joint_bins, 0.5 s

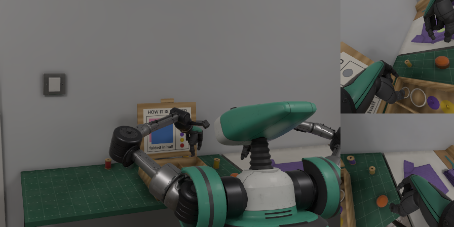R joints 139 58 -94 120 -97 98 -72, 532 -190 902, 1 25 -97, 69 -70 -17, 25, tips 15 19 125, 15 75 125, 6 44 74, -10 40 66, -21 39 59. L joints 131 34 -98 91 101 -48 12, 635 -16 895, 6 -15 -99, -66 73 -15, 24, tips 15 -19 124, 15 -74 126, 7 -43 75, -10 -40 66, -21 -39 59. Torso joints 76. Base. Camera -776 644 1502, 90 -34 -28, -33 -94 8

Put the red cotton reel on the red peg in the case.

128 128 128 128 128 128 128 66 128 128 128 128 128 128 128 128 128 128 128 128 128 128 128 150 189 107 179 97 116 202 64 128 128 128 128 128 128 128 128 128 128 128 128 128 128 128 128 128 128 128
